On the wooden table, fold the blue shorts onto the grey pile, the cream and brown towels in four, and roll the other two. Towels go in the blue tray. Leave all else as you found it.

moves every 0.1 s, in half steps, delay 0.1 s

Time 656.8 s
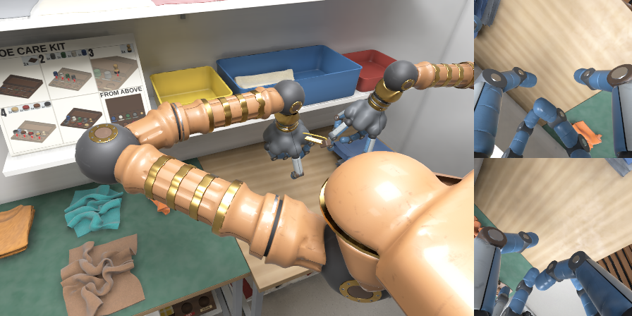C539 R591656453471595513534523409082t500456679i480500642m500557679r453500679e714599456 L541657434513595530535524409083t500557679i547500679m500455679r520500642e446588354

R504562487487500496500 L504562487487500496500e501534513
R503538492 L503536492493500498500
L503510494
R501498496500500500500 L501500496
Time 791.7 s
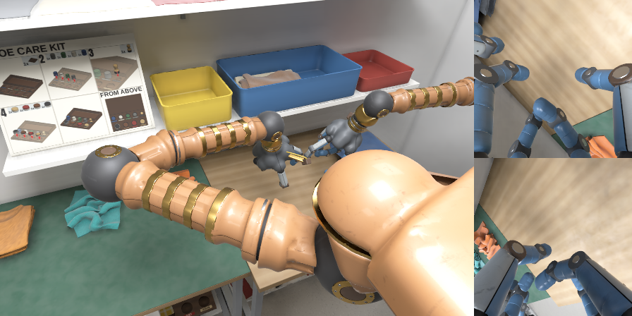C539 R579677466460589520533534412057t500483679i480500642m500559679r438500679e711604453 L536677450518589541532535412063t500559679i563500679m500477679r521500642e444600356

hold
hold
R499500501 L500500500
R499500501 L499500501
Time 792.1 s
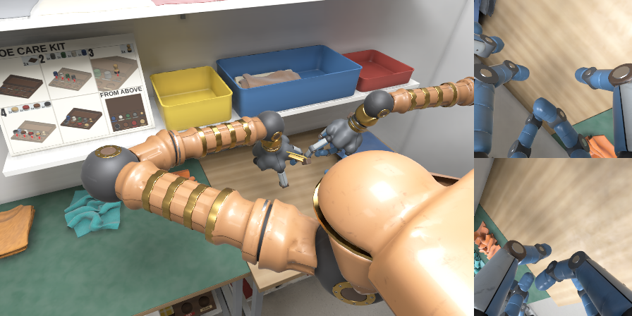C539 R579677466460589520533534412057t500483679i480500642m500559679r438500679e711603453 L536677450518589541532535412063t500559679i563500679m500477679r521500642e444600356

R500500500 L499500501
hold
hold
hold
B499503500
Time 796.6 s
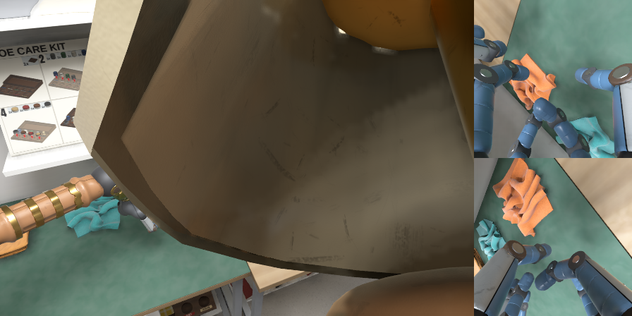C539 R475693434457586527531542415057t500483679i480500642m500559679r438500679e604614384 L434693419516587548531542414063t500559679i563500679m500477679r521500642e370611297

hold
hold
R500500497
L501498496
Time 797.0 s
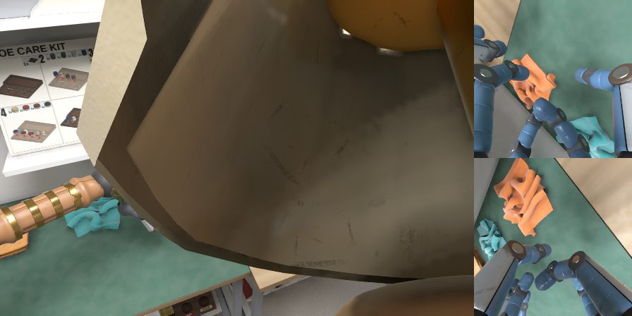C539 R475693434457586527531543415057t500483679i480500642m500559679r438500679e604614384 L434693418515586548531542415063t500559679i563500679m500477679r521500642e370611297

R501498496 L501498496
R500498497
hold
hold
Lt500495500i493500502m500503500
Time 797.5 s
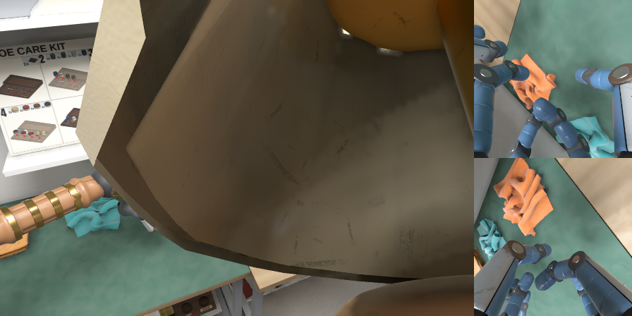C539 R475693433457586527531543415057t500483679i480500642m500559679r438500679e604614384 L434693418515586548531542415063t500559679i563500679m500477679r521500642e370611297

hold
Li493500502
Lt500499500i492500501
Li491500501
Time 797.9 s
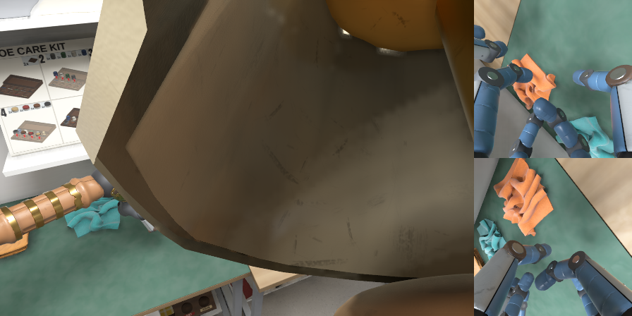C539 R475693433457586527531543415057t500483679i480500642m500559679r438500679e604614384 L434693418515586548531542415055t500555679i556500681m500480679r521500642e370611297

Li490500500
Li489500499
Li489500499
Li489500498
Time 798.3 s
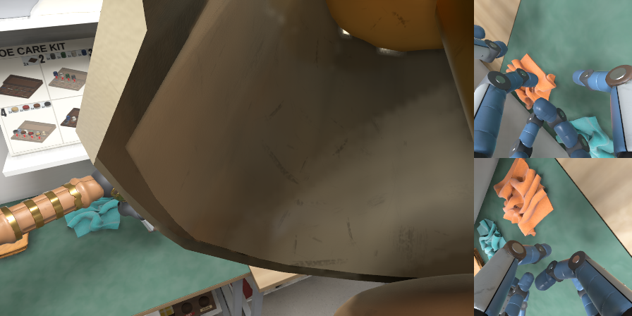C539 R475693433457586527531543415057t500483679i480500642m500559679r438500679e604614384 L434693418515586548531542415055t500555679i544500681m500480679r521500642e370611297

Li489500498
Li491500498
hold
hold
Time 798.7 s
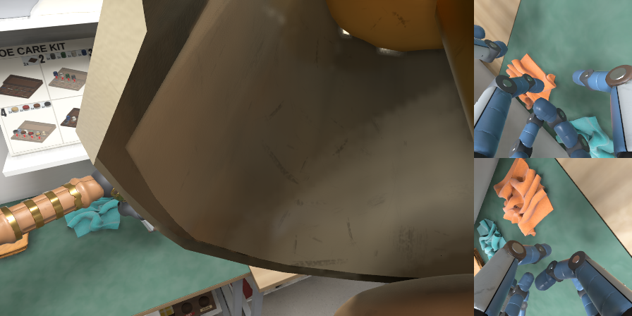C539 R475693433457586527531543415057t500483679i480500642m500559679r438500679e604614384 L434693418515586548531542415055t500555679i532500679m500480679r521500642e370611297

hold
L501498496
L501496496
hold
hold
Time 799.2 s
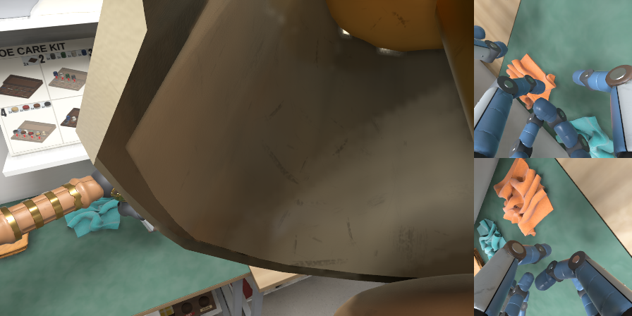C539 R475693433457586527531543415057t500483679i480500642m500559679r438500679e604614384 L434692418515586548531542415055t500555679i530500679m500480679r521500642e370611296

hold
Rt500497500m500495500r507500503
hold
Rt500498500
Rr509500501
Rr510500500
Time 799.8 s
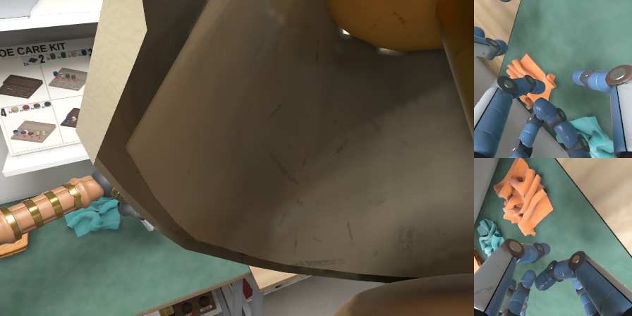C539 R475693433457586527531543415055t500480679i480500642m500555679r444500682e604614384 L434692418515586548531542415055t500555679i530500679m500480679r521500642e370611296

Rr511500500
Rr511500499
Rr511500499
Rr512500498
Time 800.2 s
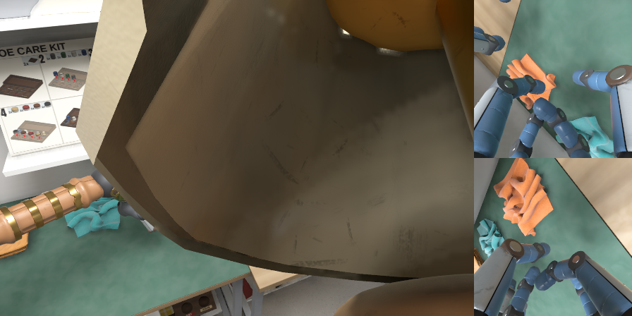C539 R475693433457586527531543415055t500480679i480500642m500555679r455500682e604614384 L434692418515586548531542415055t500555679i530500679m500480679r521500642e370611296

Rr512500498
hold
hold
hold
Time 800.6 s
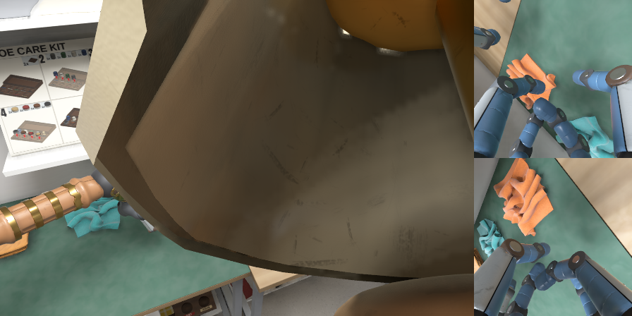C539 R475693433457586527531543415055t500480679i480500642m500555679r469500680e604614384 L434692418515586548531542415055t500555679i530500679m500480679r521500642e370611296

hold
R501498496
R501496496
hold
hold
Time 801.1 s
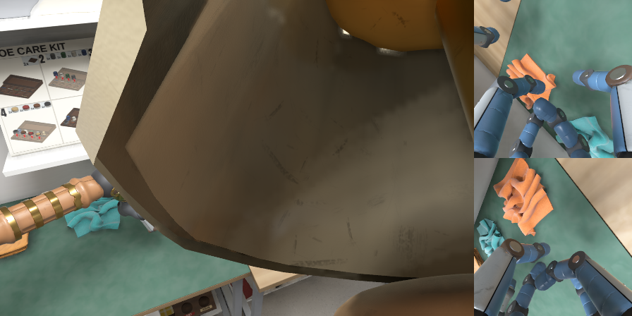C539 R475692433457586527531543415055t500480679i480500642m500555679r470500679e605614383 L434692418515586548531542415055t500555679i530500679m500480679r521500642e370611296

hold
R488510520500500503500 L498508518504500499500
R478520541501498504500 L497520540506502497500
R471524548503496506500 L495526547506502497500
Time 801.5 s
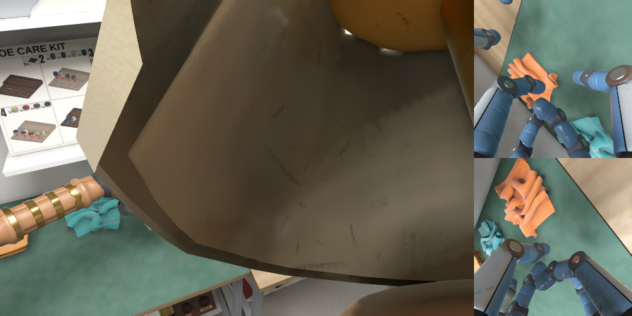C539 R474694436456585527531543415055t500480679i480500642m500555679r470500679e603615384 L434694421516585549531543415055t500555679i530500679m500480679r521500642e370612297

R473524549504498507500 L492524547506502497500e524526527
R473522546504498507500 L494520545506502497500e522524523
R474520545504498507500 L495520544509502497500e525528526
R473520546504498507500 L495520544509502497500
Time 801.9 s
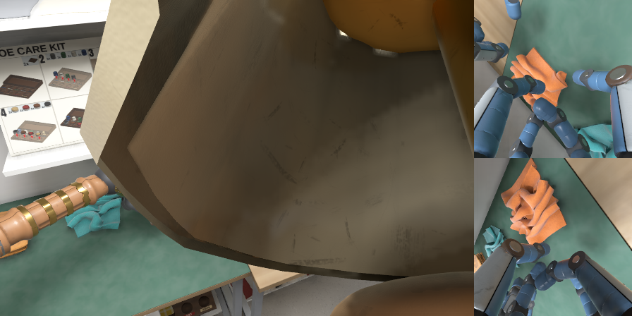C539 R467700447451583527531546417055t500480679i480500642m500555679r470500679e596621384 L433699432519583552530545416055t500555679i530500679m500480679r521500642e375618302

R471520548504498507500 L494522545509502497500
R473522546504498507500 L494524545507502499500
R473524546506498506500e448522498 L495522544506502497500
R477528542504500504500 L497524537
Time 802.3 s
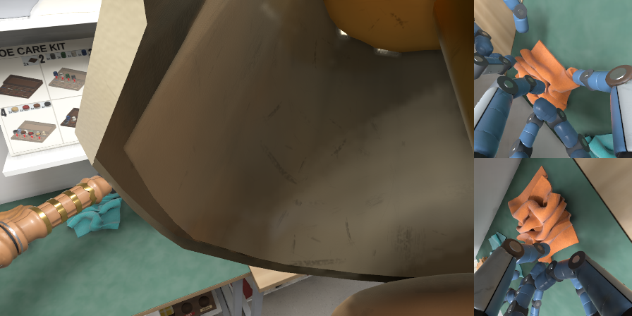C539 R460705458447580528531548418055t500480679i480500642m500555679r470500679e586627384 L431705443522580555529549418055t500555679i530500679m500480679r521500642e380624307

R481528538 L498530530
R484530535 L502532528e539520532
R485532531 L503530525
R491518517 L503518514
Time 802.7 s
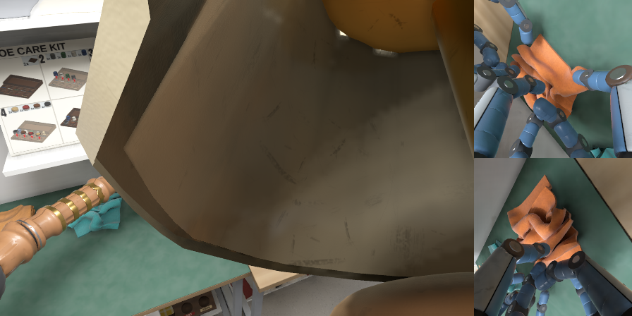C539 R456712468446579528530549418055t500480679i480500642m500555679r470500679e575631384 L431712451523580556529549418055t500555679i530500679m500480679r521500642e387629312

hold
R503496497
hold
hold
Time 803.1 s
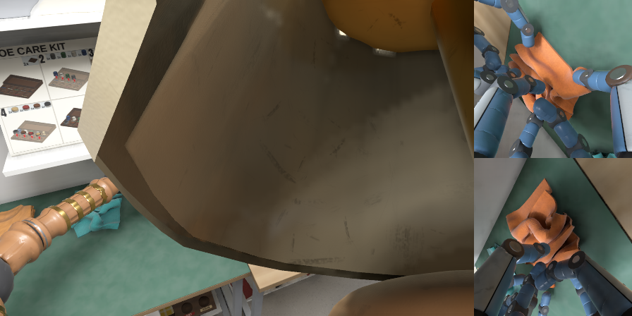C539 R455714469446579529530550419055t500480679i480500642m500555679r470500679e571633383 L431714452523580556530549418055t500555679i530500679m500480679r521500642e389630314

hold
R500504497 L500506497
R500510497 L499510496
R499512499 L499512496
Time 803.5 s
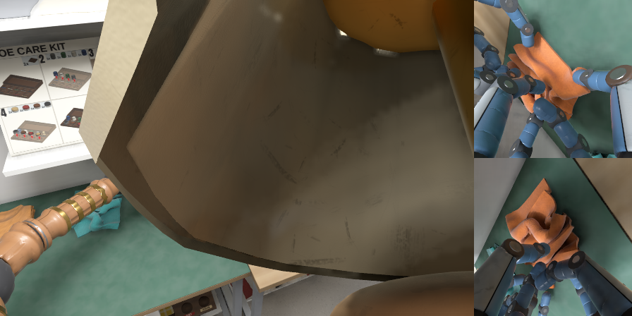C539 R455715469446579529530550419055t500480679i480500642m500555679r470500679e571633383 L431715452523580556530549418055t500555679i530500679m500480679r521500642e389631314

R499512499 L500512497
R500510497 L500512503
R501508499 L498508507
R501504499 L501504504
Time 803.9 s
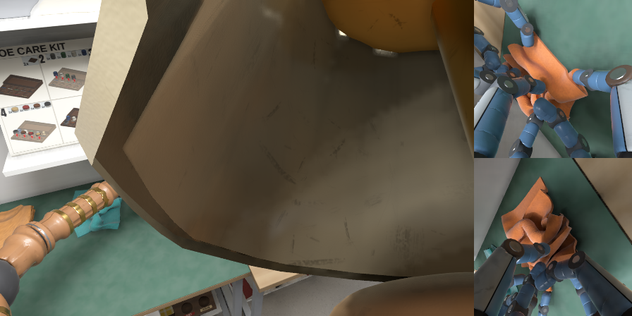C539 R454718470446579529530550419055t500480679i480500642m500555679r470500679e570635382 L430718453523580556529549418055t500555679i530500679m500480679r521500642e391633314

hold
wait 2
L500496497
hold
L500496497
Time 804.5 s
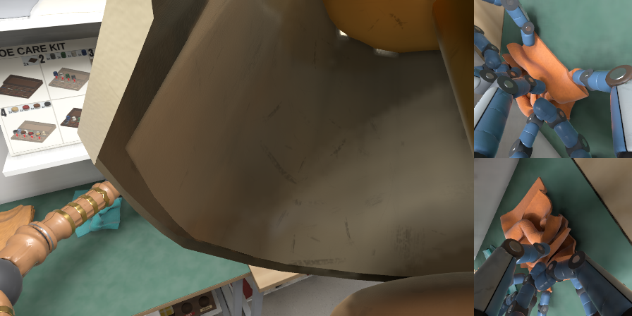C539 R454719470446579529530550419055t500480679i480500642m500555679r470500679e569636382 L430719453523580556530549418055t500555679i530500679m500480679r521500642e391634315

hold
L501496499
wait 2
R501500496 L501500496
hold
R501500499
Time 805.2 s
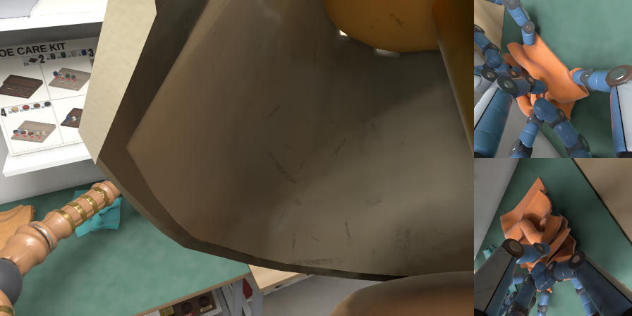C539 R454719470446579529530550419055t500480679i480500642m500555679r470500679e569636382 L430719453523580556530549418055t500555679i530500679m500480679r521500642e391634315

R501498499 L501498499
hold
hold
hold
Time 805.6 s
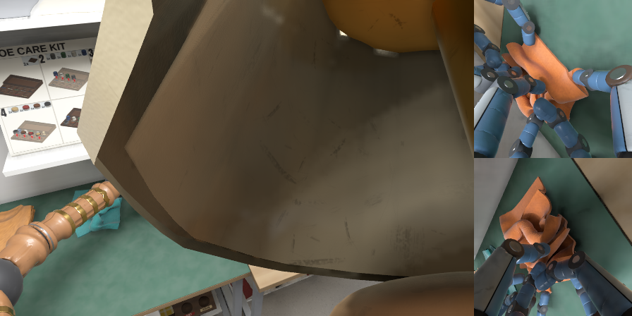C539 R454719470446579529530550419055t500480679i480500642m500555679r470500679e569636382 L430719453523580556530549418055t500555679i530500679m500480679r521500642e392634315

hold
R501496496 L503498497
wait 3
R501498496 L501500496
R501500496
hold
